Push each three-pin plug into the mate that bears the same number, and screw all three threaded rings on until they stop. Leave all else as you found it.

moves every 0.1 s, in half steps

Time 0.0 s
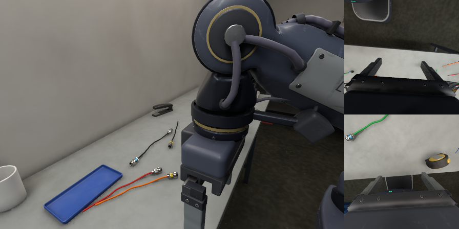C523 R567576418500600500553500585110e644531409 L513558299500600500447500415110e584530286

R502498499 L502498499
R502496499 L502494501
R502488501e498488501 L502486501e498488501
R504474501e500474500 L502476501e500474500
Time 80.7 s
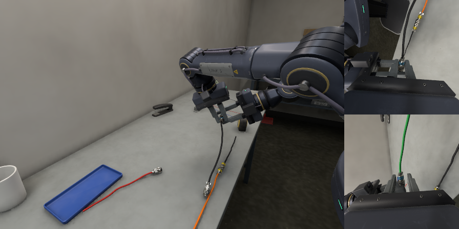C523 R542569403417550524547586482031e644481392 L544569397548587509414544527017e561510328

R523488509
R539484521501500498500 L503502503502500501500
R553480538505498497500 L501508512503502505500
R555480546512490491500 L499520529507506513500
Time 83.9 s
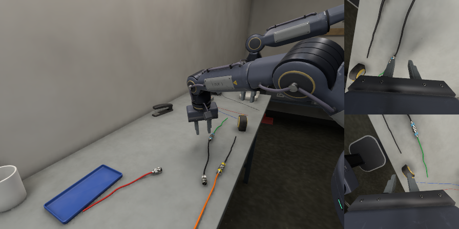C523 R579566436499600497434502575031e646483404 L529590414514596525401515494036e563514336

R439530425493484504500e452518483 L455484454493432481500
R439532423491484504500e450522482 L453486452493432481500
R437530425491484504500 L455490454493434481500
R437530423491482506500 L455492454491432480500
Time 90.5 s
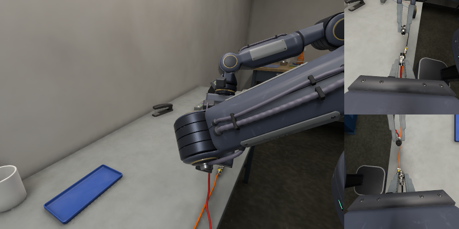C523 R536574379482588456407500537017e621498401 L526575353528567569592500462015e571493289

R491496473480502509500 L514504529540498486500
R494498479485502506500 L509502518525500492500
R499498488491500504500 L509500510513500495500
R501498498
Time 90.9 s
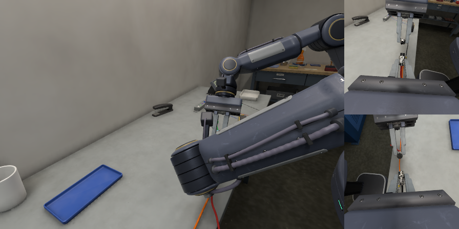C523 R534573375478581446407500538017e621499404 L528576358533548581593500463015e565499286

L502498501
hold
hold
hold
R502500501505498505500 L504498499493502498500
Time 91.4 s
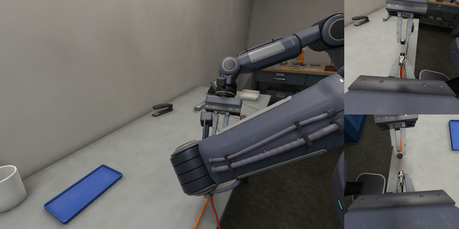C523 R534573375478581446407500538017e621499404 L528576358533548581593500463015e565499286

R501500502511498512500 L506496498486502495500
R501498504516496521500 L508496498479502489500
R499498504522494527500 L507496496471502483500
R497496505523494533500 L507494496465502478500
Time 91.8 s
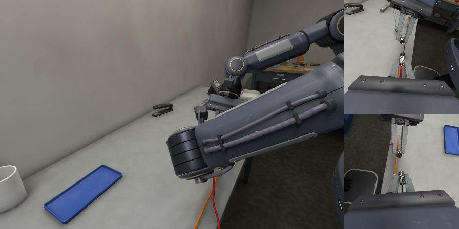C523 R534574375470583453407486535017e625495403 L528576357537556574592489462015e566498290

R495496503524494537500 L509492496464502474500
R494496502523492540500 L512492497466500472500
R496496499521490540500 L512494497468498471500
R496496499517490541500 L510494499470496471500
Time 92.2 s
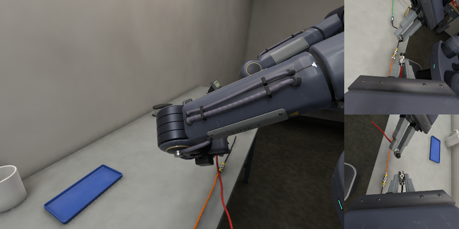C523 R532573376447577466415452523017e632490403 L530575356551565557586459470015e564499297

R495494497515490542500 L511492501471496468500
R495496497514488540500 L511492503473494468500
R496496493514486540500 L510492506475492467500
R497496490511486543500 L510492508477490467500
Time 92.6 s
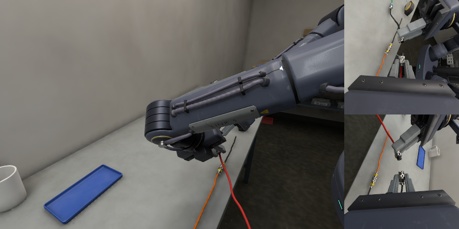C523 R530573374428562468433427508017e634492414 L532573357564561546574434485015e560503304

R497494488509486543500 L510492508478488464500
R497494490509486541500 L509492510481488466500
R499494488506486538500e487582586 L506494509484488469500
R499494490503490528500e488572565 L506496507488490476500
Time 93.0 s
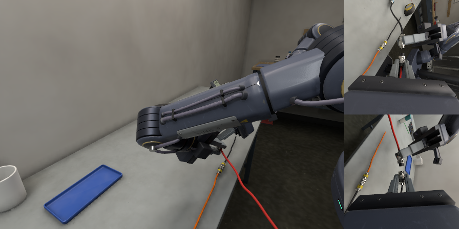C523 R529572372416541463457410497017e633506432 L533572359575551543555417502015e556509308

R502494491501492520500e493552543 L505496505492494484500
Re495528522 L502496501496496493500
hold
R502500499500500500500 L502498499500500500500
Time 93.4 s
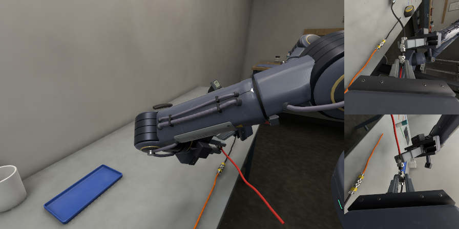C523 R529571371414533461466406495017e632513438 L533572359577546544548413508015e555511309

hold
hold
hold
hold
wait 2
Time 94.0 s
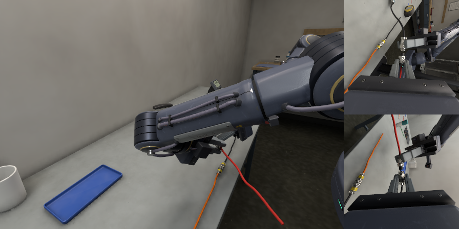C523 R529572371414533461466406495017e632513438 L533572359577546544548413507015e555511309

R501498498
hold
hold
hold
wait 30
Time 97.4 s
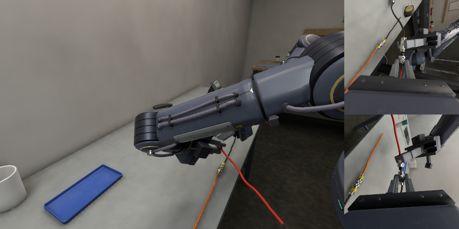C523 R529572371414533461466406495017e632513438 L533572359577546544548413507015e555511309

L501500502
L499500504502502501500
L500498506
L502498506
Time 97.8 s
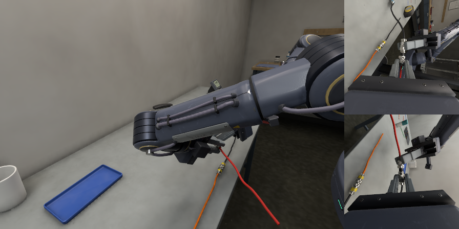C523 R529572371414533461466406495017e632513438 L533572360577546544549413506015e554512309

L502498508
L500498508
L500498508
L500498508
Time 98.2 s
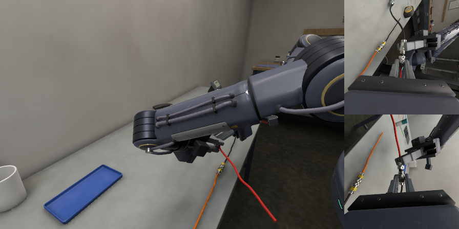C523 R529572371414533461466406495017e632513438 L532572361577546543549413506015e554512310

L503498510
L502498508502500501500
hold
L502498506
hold
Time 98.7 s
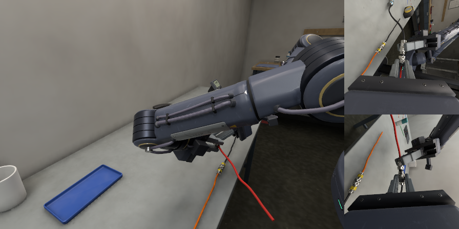C523 R529572372414533462466406495017e632513438 L532572362577546543549413505015e554513310

hold
L502498501500498500500
L504498499501498502500
L504498499501498510500
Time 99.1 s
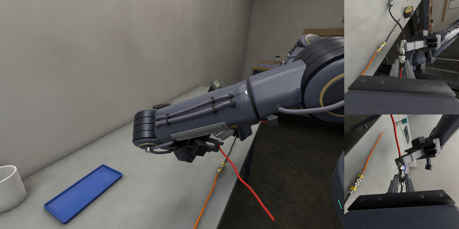C523 R529572372414533461466406495017e632513438 L532572362577547543549413505015e554512310

L504500501502500516500
L503500505503500512500
L501498510
L499498513502500501500
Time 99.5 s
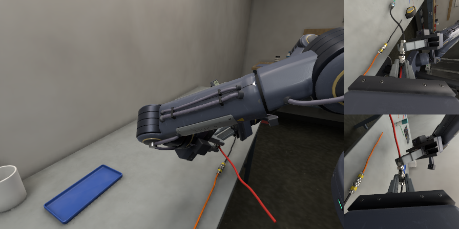C523 R529572372414533462466406495017e632513438 L532572362574552544556417505015e556510310

L502498514
L503498512502500499500
hold
hold
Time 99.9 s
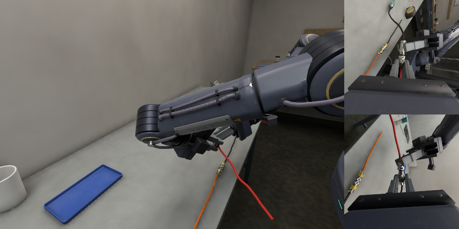C523 R529572372414533462466406495017e632513438 L532572363574551543555417504015e555510310

hold
L503498510502500501500
L501496512
L502496514502500501500
L502498516
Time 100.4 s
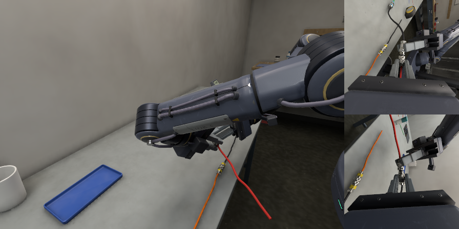C523 R529572373413533463466406495017e632513438 L532572363575552542556417503015e555511311

L502498516
L502496516504500501500
hold
R508500481 L503498512502498501500
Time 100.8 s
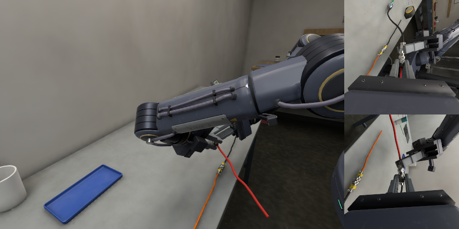C523 R529571373413533463466406495017e632513438 L532572364575551542556417502015e555512312

hold
hold
L504496499
L505498488502498501513
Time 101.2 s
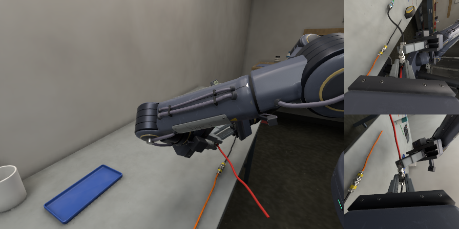C523 R529572372414533462466406495017e632513438 L532572364575552542556417502015e555511311

L504498491
hold
hold
hold
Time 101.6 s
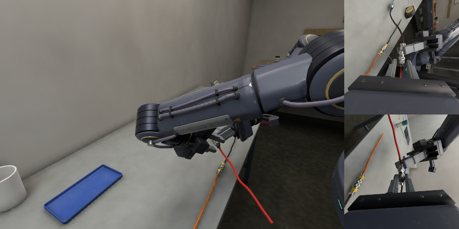C523 R529572371414533461466406495017e632513438 L532572363574552543556417502028e555510310

L504498499497502503500
L504498499491504506500
R502498501500498500500 L502500501487508512500
R502498501500496500500 L503500503481514515500
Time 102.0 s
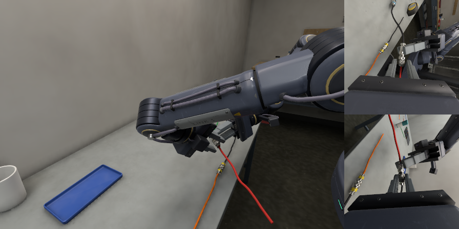C523 R529572371415533460466406495017e632513438 L532572363573557537560420505028e557509312

R502498501499496502500 L503500505480516518500
R500498500499496502500 L503500505480516518500
L503500505480514518500
R502498499500498500500 L502500506480512518500
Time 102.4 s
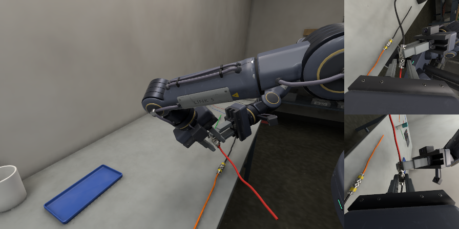C523 R529572371415532458467406494017e632516440 L532572364568571519571430509028e560508319

R504498499500498500500 L503500503485510512500
R502498499500498500500 L502498501490508509500
hold
hold
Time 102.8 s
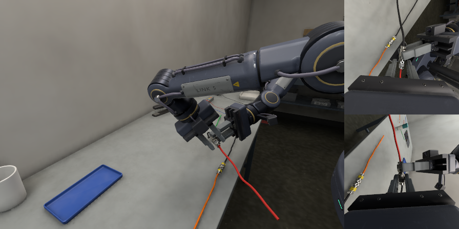C523 R529572371416533457467406494017e632516441 L532572365564577509576436510028e562507323

hold
hold
L502500499498500501500
hold
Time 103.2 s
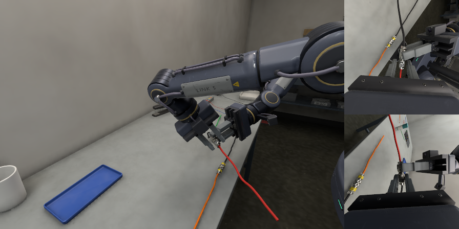C523 R529572371416533457467406494017e632516441 L532572364563577509576436511028e562507323

L502500499500500500495
L500504500
L506514500
L521528503
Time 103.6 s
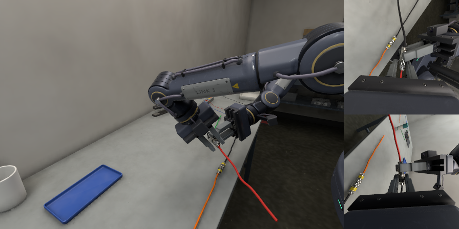C523 R529572371416533457466406494017e632516441 L533575365564577509576436510023e561507323

L532540504
L536542505
L532530504
L523508502
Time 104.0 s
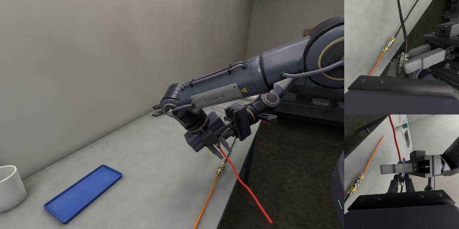C523 R529572371416533457467406494017e632516441 L540582366564577509576436510023e563505323

L506484500
L485468500
L470458497
L468456496
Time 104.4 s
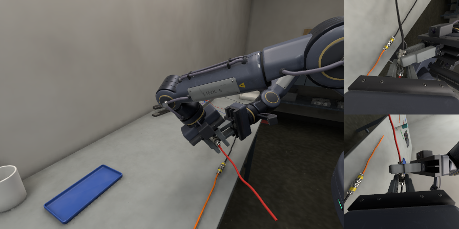C523 R529571371416532456467406494017e632516441 L535575366563577509576436511023e563505323

L472468495
L481490497
L498512499
L519530501
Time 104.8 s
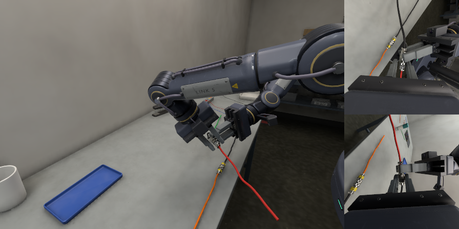C523 R529572371416533457466406494017e632516441 L533575365564577509576436510023e561508323

L533540502
L538544503
L532532504
L523510502498500501500
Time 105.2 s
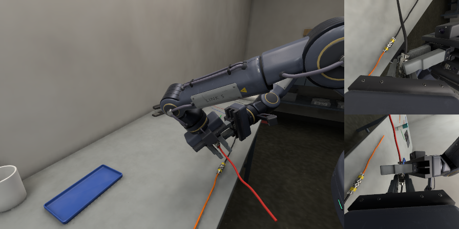C523 R529572371416533457467406494017e632516441 L539582366564577509576436510023e563505323

L506484500
L485466498
L472458495
L469456493
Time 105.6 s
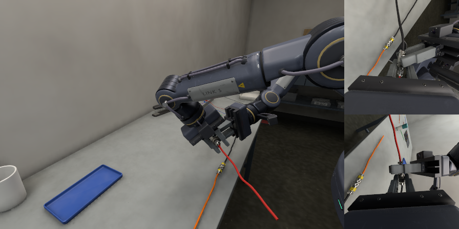C523 R529571371416532456467406494017e632516441 L535575366564577508576436511023e563505323

L472468495
L481490497
L498514499
L521532501
